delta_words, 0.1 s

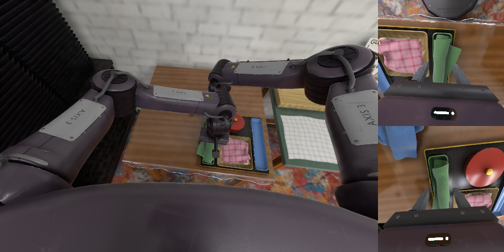R 116 635 401, -1 100 -7, 99 0 -13, 62. L 100 637 270, 0 100 7, -99 -1 17, 62. Base. Head 3 60. Camera 1433, 0 87 50, 100 0 0

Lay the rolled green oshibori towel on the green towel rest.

R right 0 L right 1 down 3 near 1 tipaway 0 close 12 B500500500
